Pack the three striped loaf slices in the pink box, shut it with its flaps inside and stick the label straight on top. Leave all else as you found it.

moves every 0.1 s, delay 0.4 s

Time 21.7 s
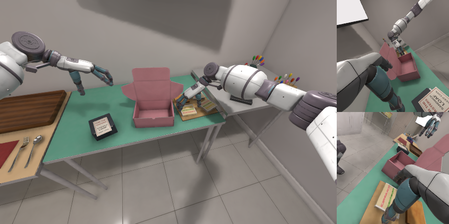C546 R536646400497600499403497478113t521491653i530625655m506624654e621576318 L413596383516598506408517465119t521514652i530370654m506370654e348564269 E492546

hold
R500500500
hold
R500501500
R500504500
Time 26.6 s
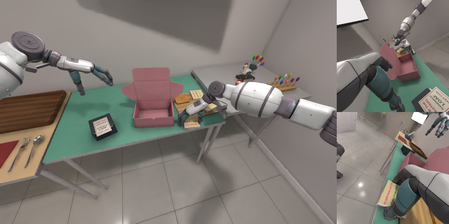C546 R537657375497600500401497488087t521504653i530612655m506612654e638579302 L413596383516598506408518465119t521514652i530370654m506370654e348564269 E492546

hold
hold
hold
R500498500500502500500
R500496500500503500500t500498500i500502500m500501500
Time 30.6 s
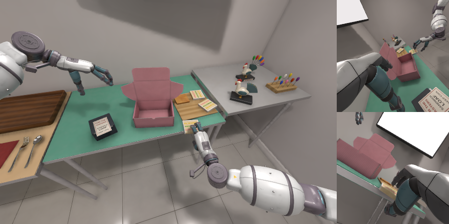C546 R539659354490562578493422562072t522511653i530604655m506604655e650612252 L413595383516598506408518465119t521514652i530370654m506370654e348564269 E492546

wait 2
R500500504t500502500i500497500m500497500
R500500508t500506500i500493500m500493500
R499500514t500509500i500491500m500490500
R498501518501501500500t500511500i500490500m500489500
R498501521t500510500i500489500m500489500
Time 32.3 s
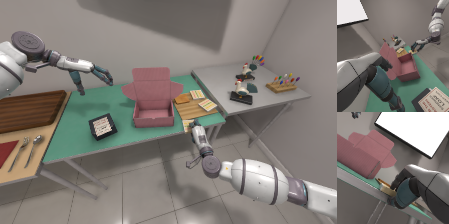C546 R538660366492560580494420559018t522539654i530577655m506577655e644617257 L413595383516598506408518465119t521514652i530370654m506370654e348564269 E492546

R500497500
R500497500
R500497500
R500497500
R500497500
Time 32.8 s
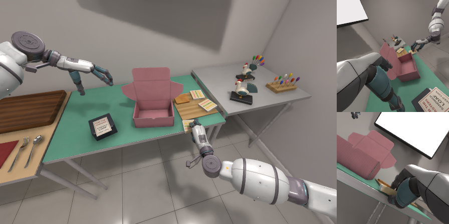C546 R538659366492560580494420559012t522542653i530573654m506575654e645617257 L413595383516598506408518465119t521514652i530370654m506370654e348564269 E492546

R500497500
R500497500
hold
R500498500
hold
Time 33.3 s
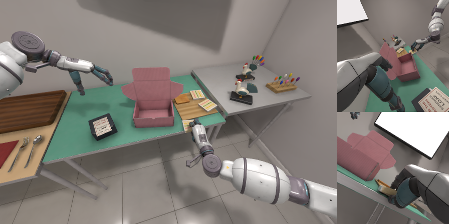C546 R538658366492560580494420560011t522542653i530573654m506574654e645616257 L413595383516598506408518465119t521514652i530370654m506370654e348564269 E492546

hold
hold
R500497501498500500500
R500493502495499500500
R500485505490499499500
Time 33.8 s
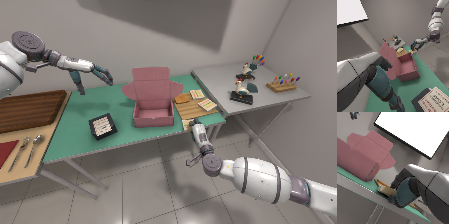C546 R538657366492560580494420560011t522542653i530573654m506574654e645616257 L413595383516598506408518465119t521514652i530370654m506370654e348564269 E492546

R500480507485498498500
R499472511481497497500e512467524
R499469514478495497500e512460530
R498467518477493496500e510458533
R497470519478491495500e507459533
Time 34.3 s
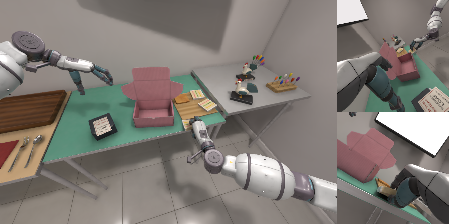C546 R538653367492567574493426567011t522542653i530573654m506574654e647613258 L413595383516598506408517465119t521514652i530370654m506370654e348564269 E492546

R496466520480487495500
R496461520482483495500
R496456519486479496500
R494454517490476497500
R489456516493473497500
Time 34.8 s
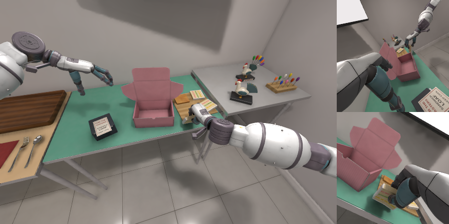C546 R537640374491589545479454586011t522542653i530573654m506574654e652596272 L413596383516598506408517465119t521514652i530370654m506370654e348564269 E492546

R480459516494471498500
R469468515496472500500
R457481513498476502500e475495535
R450494510500480503500e470504535
R447501507500483504500e467510533
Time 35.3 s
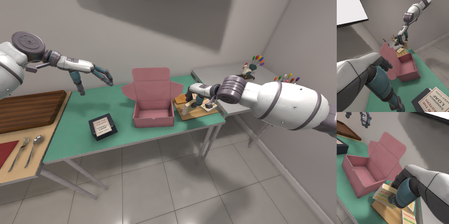C546 R533619381486596523443473577011t522542653i530573654m506574654e653575285 L413596383516598506408517465119t521514652i530370654m506370654e348564269 E492546

R447503506501484504500e466513531
R447504506501484504500e464514530
R448504507502484503500
R448502507502484503500
R447503506502485504500
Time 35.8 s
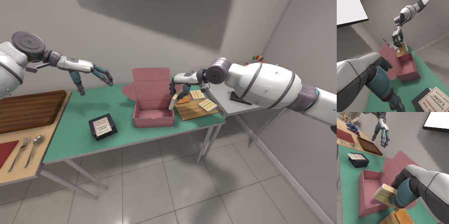C546 R510612386476596514419472552011t522542653i530573654m506574654e641573301 L413596383516598506408517465119t521514652i530370654m506370654e348564269 E492546

R447504506501485504500
R450504506501485503500e453514523
R455503506502487503500e456511520
R465502505502490503500e465508514
R476501503501493502500
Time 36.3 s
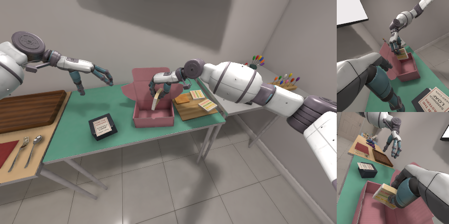C546 R484613390467594509410466527011t522542653i530573654m506574654e621580316 L413596383516598506408517465119t521514652i530370654m506370654e348564269 E492546

R488500501
hold
R500500500
hold
hold
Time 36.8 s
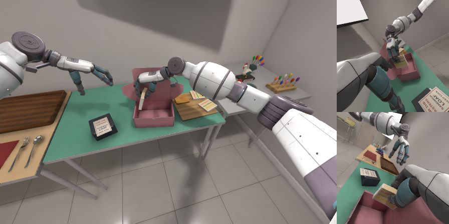C546 R465615392463593503408462509011t522542653i530573654m506574654e602586325 L413596383516598506408518465119t521514652i530370654m506370654e349564269 E492546

R500500500500499500500
hold
hold
hold
hold
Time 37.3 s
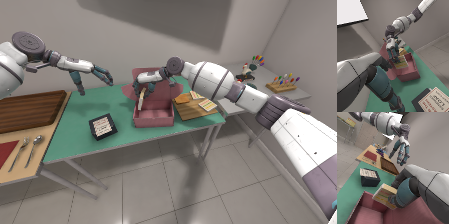C546 R465615392462593504408462509011t522542653i530573654m506574654e601586325 L413596383516598506408518465119t521514652i530370654m506370654e348564269 E492546

hold
hold
R499505500
R499511500
R498521500
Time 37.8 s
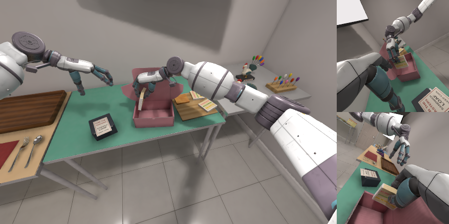C546 R465615392462593503408462508011t522542653i530573654m506574654e600586325 L413596383516598506408518465119t521514652i530370654m506370654e348564269 E492546

R497527500
R496533499
R496535499e495515495
R497535500e495514496
R498534499e495515495
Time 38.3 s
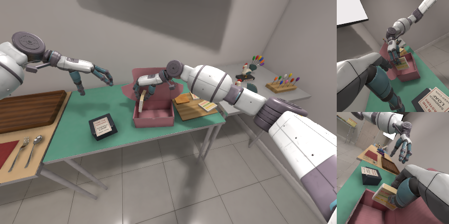C546 R464620392462593503408462508011t522542653i530573654m506574654e600588325 L413596383516598506408518465119t521514652i530370654m506370654e348564269 E492546

R501532499500500501500e497516493
R506526500
R512518501501500501500
R516511501501500502500
R518508501
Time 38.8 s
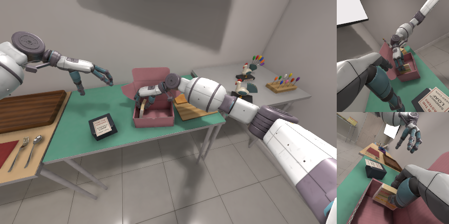C546 R462637391462593503408462508011t522542653i530573654m506574654e597596322 L413596383516598506408517465119t521514652i530370654m506370654e348564269 E492546

R519509501500500502500
R518511501
R517513501500500502500
R514513501
R512514501500500501500
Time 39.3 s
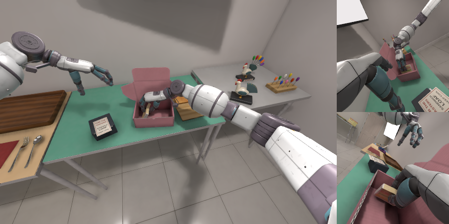C546 R469645392460591504409460507011t522542653i530572654m506574654e599602318 L413596383516598506408518465119t521514652i530370654m506370654e348564269 E492546

R508511501500500501500
R505508500
R503503500
hold
hold
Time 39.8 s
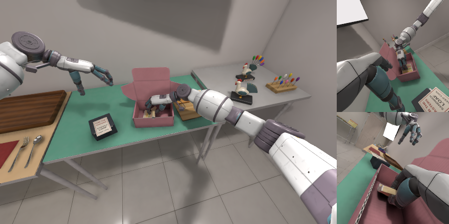C546 R476651392457590504410457507011t522542653i530572654m506574654e603606313 L413596383516598506408518465119t521514652i530370654m506370654e348564269 E492546

hold
Rt500499500i500502500m500502500
R500500500500500498500t499490500i500511501m500510501
R501500500499500497500t499481501i500520501m500517501
R503499501499500496500t500481500i500520500m500517500e502488507
R504499501499500495500t500486500m500512500e503487507
R505497501500500494500t500494500
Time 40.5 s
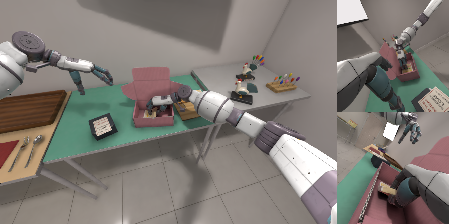C546 R477653392457590504410457508011t522542653i530573654m506574654e603608312 L413596383516598506408518465119t521514652i530370654m506370654e348564269 E492546

R505495499500500494500t500498500m500503500
R506488499500501495500
R503477497499501495500
R501467496499501496500
R498460495500501496500e508474509
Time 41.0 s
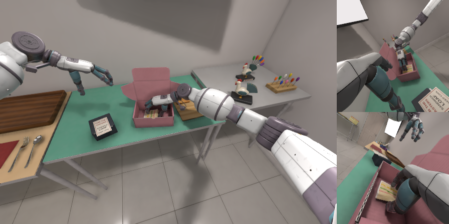C546 R479653393464593503407463508055t521520654i530596654m506595655e604603315 L413596383516598506408517465119t521514652i530370654m506370654e348564269 E492546

R499460494500501496500e509474509
R504459495499503497500e511473507
R513463495498505496500
R529472497498509496500
R543485498498512496500
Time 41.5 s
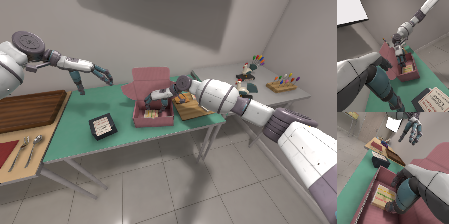C546 R481641391471596503405471510056t521519653i530596654m506596655e608594318 L413596383516598506408518465119t521514652i530370654m506370654e348564269 E492546

R554496499498514497500e542485478
R556499500498514497500e542485475
R557501500498514497500e540485474
R556502500498514496500
R556501500498515496500
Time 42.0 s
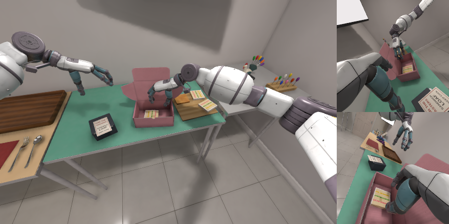C546 R491626389479598504405478522056t521519653i530596654m506597655e619582317 L413596383517598506408518465119t521514652i530370654m506370654e349564269 E492546

R556501500497515496500
R557501501497515497500
R557501501498514497500e528484473
R557501501498514496500
R556501500498514496500
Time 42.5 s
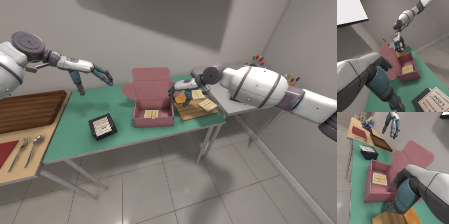C546 R519625389485599506412484545056t521519653i530596654m506597655e639575303 L413595383517598506408518465119t521514652i530370654m506370654e348564269 E492546

R556501501498515496500
R555502503498515496500
R551504511498513496500
R543506521498511497500e504494495
R527510534499508498500e493500511
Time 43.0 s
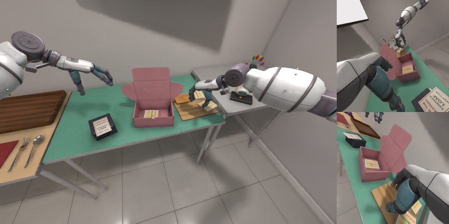C546 R548626389492600504426491567056t521519653i530596654m506597655e652568289 L413595383517598506408518465119t521514652i530370654m506370654e348564269 E492546

R513512543
R501516546500501499500
R498516544
R497522533
R498527521
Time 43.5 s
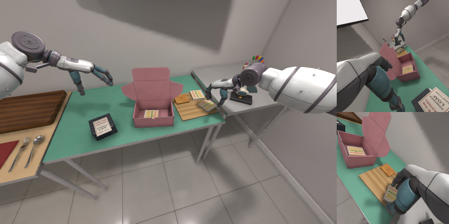C546 R571628396497600502441496581056t521519653i530596654m506596655e657565284 L413595383516598506408518465119t521514652i530370654m506370654e348564269 E492546

R499524509
R499517503
R499508500
hold
hold
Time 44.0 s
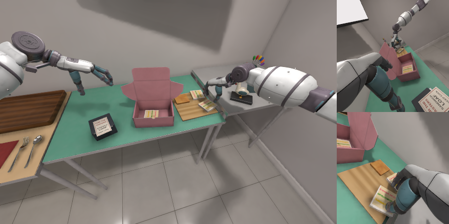C546 R572638414498600501442498582056t521519653i530596654m506597655e647572295 L413596383516598506408517465119t521514652i530370654m506370654e348564269 E492546

hold
hold
R500502500t500497500i500503501m500503500
R500503500t500494500i500507501m500506500
R500506500t500491500i500509500m500509500
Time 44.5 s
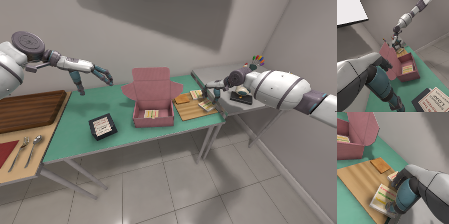C546 R571643415498600502442497582056t521519653i530596654m506596655e645574296 L413595383516598506408518465119t521514652i530370654m506370654e348564269 E492546

R500508500500501500500t500489500i500510500m500510500
R500510499t500489500i500510500m500511500
R500510499t500489500i500511500m500511500e499500501
R500511499t500489500i500511500m500511500
R500511500t500492500m500508500
R500514499
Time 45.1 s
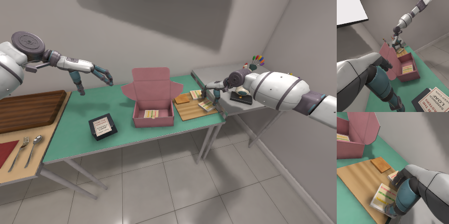C546 R571645415498600502442497582075t521510654i530606655m506606655e645575296 L413596383516598506408518465119t521514652i530370654m506370654e348564269 E492546

R500513500
R500511500
R500507500
R501504500
hold
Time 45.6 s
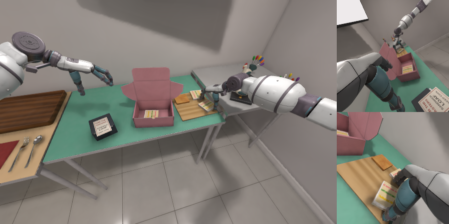C546 R571651415498600502443497582105t521496654i530620655m505621655e644576296 L413596383516598506408518465119t521514652i530370654m506370654e348564269 E492546

hold
hold
Rt500502500i500499500m500497500
Rt500505500i500495500m500494500
Rt500508500i500492500m500491500
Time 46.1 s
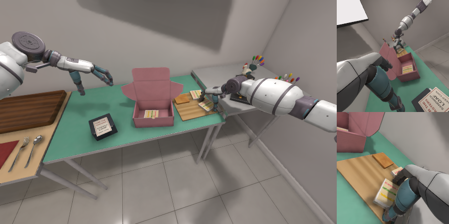C546 R571654415498600502443497582105t521495654i530621655m505621655e644578296 L413596383516598506408518465119t521514652i530370654m506370654e348564269 E492546

Rt500510500i500491500m500496500
Rt500502500i500498500m500495500
Rt500502500i500498500m500496500
Rt500502500
Ri500498499
Ri500498500
Ri500501500m500498500
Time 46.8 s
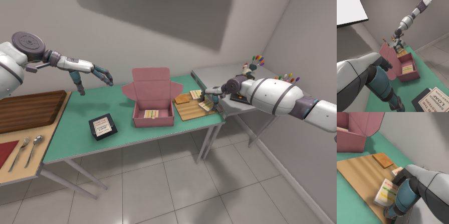C546 R571654415498600502443497582087t521505654i530611655m506613655e644578296 L413596383516598506408518465119t521514652i530370654m506370654e348564269 E492546

Ri500501500
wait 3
Ri500499500
hold
R500500499
R500500496
R500500490
R501500483
R501499478500495500500
R501499476500487500500
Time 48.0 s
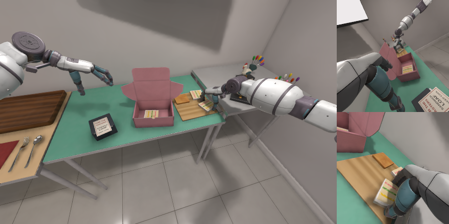C546 R571654415498600502443497582083t521506654i530611655m506609655e644578296 L413596383516598506408518465119t521514652i530370654m506370654e348564269 E492546

R502500477500479501500
R501502477502475503500
R502504478503474505500
R503504479504474507500e505507490
R503503479503473507500
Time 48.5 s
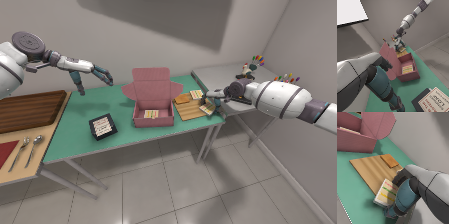C546 R572654406498600503434497575083t521506654i530611655m506609655e648577291 L413596383516598506408518465119t521514652i530370654m506370654e348564269 E492546

R502502479501472505500
R501500480500473502500
R500500482499476500500
R500501485499479496500
R499504486498481491500m500499500
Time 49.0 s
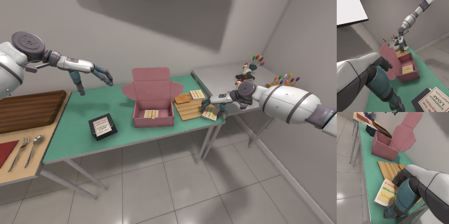C546 R572655395488599506409486539083t521506654i530610655m506609655e651579286 L413595383516598506408518465119t521514652i530370654m506370654e348564269 E492546

R499504485498483490500e493493513
R499503483499484493500
R500501483499488497500 L500500500
R500501486
R501500492
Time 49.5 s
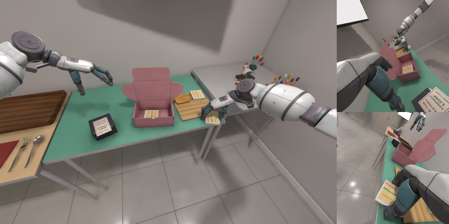C546 R573656386493600501400493502082t521506654i530610655m506608655e648581288 L413595383516598506408517465119t521514652i530370654m506370654e348564269 E492546

hold
R500500500500500500500
hold
hold
R500498499500501500500
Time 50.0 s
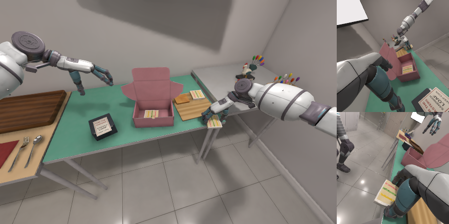C546 R573656379497600500401497489082t521506654i530610655m505608655e649579289 L413595383516598506408518465119t521514652i530370654m506370654e348564269 E492546

R500496498500502500500t500499500i500501500m500501500
R500492498500504501500t500495500i500504500m500506500
R501488497500506502500t500493500i500506500m500509500
R501486497500508503500i500505500
R501486496500507503500
R501489497500506502500
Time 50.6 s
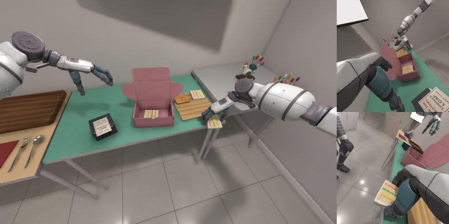C546 R573656379497600500401497490083t521506654i530610655m505608655e649579288 L413595383516598506408518465119t521514652i530370654m506370654e348564269 E492546

R501493498500504501500
hold
R499499500
hold
hold
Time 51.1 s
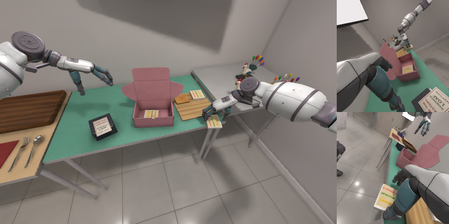C546 R573650378493600500400493501097t521499654i530616655m505617655e653576284 L413595383516598506408518465119t521514652i530370654m506370654e348564269 E492546

hold
R501500498500504500500t500501500i500497500m500497500
R501500497500510501500t500505500i500494500m500494500
R501499494501519501500t500508500i500491500m500491500
R501498491501526501500t500510500i500496500m500495500
R502498488501531501500t500508500i500496500m500495500
